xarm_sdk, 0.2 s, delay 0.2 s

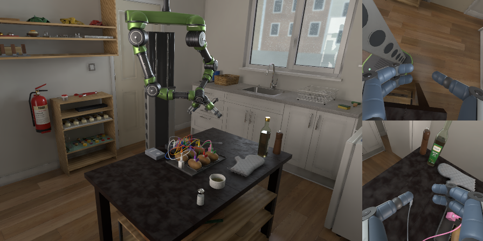R 347 335 993, 52 56 -64, 84 -49 25, 34, tips 0 -26 130, 12 25 131, -12 25 131. L -98 302 903, -50 -16 -85, -45 89 10, 34, tips 0 26 129, 12 -25 131, -12 -25 130. Base. Camera 1840 -630 1549, -87 37 -32, 39 92 2
right.set_servo_cartesian([347.1, 335.4, 993.2, 158.9, -46.5, 75.3])
right.set_gripper_position(227)
right.move_thumb(0.0, -25.7, 129.5)
right.move_index(11.5, 24.7, 130.6)
right.move_middle(-11.5, 25.3, 130.6)
left.set_servo_cartesian([-97.8, 302.0, 903.4, 173.3, -31.0, -149.7])
left.set_gripper_position(226)
left.move_thumb(0.0, 25.7, 129.4)
left.move_index(11.5, -24.5, 130.5)
left.move_middle(-11.5, -25.3, 130.5)
base.move(0.0, 0.0, 0.0)

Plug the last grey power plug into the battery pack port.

right.set_servo_cartesian([329.3, 372.2, 997.8, 151.9, -42.3, 86.6])
right.set_gripper_position(226)
right.move_thumb(0.0, -25.1, 129.0)
right.move_index(11.5, 24.8, 130.5)
right.move_middle(-11.5, 25.2, 130.6)
left.set_servo_cartesian([-98.4, 301.3, 903.4, 173.3, -31.1, -149.7])
left.move_thumb(0.0, 25.5, 129.4)
left.move_index(11.5, -24.8, 130.6)
left.move_middle(-11.5, -25.7, 130.4)
base.move(-0.1, 0.1, 0.0)
